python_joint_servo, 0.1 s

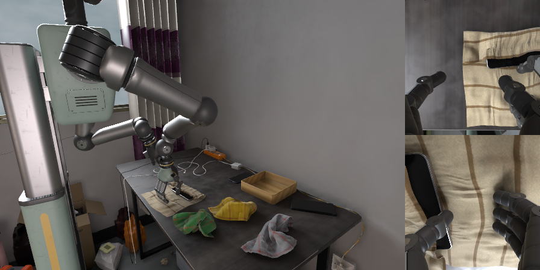R joints 63 4 -113 95 -66 -32 -12, 331 36 750, 6 2 -100, -98 -21 -6, 52, tips 0 -35 145, 23 35 146, 0 35 147, -23 35 147. L joints -16 16 -15 130 -76 -89 -169, 343 150 838, 38 2 -93, 6 -100 0, 69, tips 0 44 145, 23 -100 131, 0 -43 147, -23 -100 131. Torso joints 813. Base. Camera 56 -873 1255, 43 87 -23, 89 -45 -4
right.servo_j([1.108, 0.068, -1.966, 1.649, -1.154, -0.557, -0.215])
right.gripper.move(0.052)
right.move_thumb(0.000, -0.035, 0.145)
right.move_index(0.023, 0.035, 0.146)
right.move_middle(0.000, 0.035, 0.147)
right.move_ring(-0.023, 0.035, 0.147)
left.servo_j([-0.279, 0.277, -0.261, 2.268, -1.332, -1.546, -2.954])
left.gripper.move(0.069)
left.move_thumb(0.000, 0.044, 0.145)
left.move_index(0.023, -0.100, 0.131)
left.move_middle(0.000, -0.043, 0.147)
left.move_ring(-0.023, -0.100, 0.131)
torso.move(0.813)
base.move(0.000, 0.000, 0.000)

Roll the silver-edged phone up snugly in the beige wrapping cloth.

right.servo_j([1.101, 0.068, -1.974, 1.653, -1.148, -0.572, -0.212])
right.gripper.move(0.055)
right.move_index(0.023, 0.037, 0.147)
right.move_middle(0.000, 0.036, 0.148)
right.move_ring(-0.023, 0.036, 0.148)
left.servo_j([-0.280, 0.273, -0.258, 2.269, -1.331, -1.547, -2.959])
left.gripper.move(0.070)
left.move_index(0.023, -0.103, 0.129)
left.move_ring(-0.023, -0.103, 0.129)
